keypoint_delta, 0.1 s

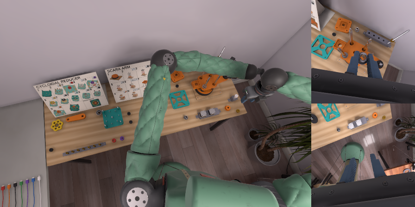R 449 808 321, 0 100 -1, 99 0 13, 35. L 437 1002 606, -30 79 53, 86 0 50, 20. Base. Camera 1329, 0 94 35, 100 0 0

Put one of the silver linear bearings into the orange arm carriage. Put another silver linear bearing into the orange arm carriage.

R500500500 L501503498482498492516497512
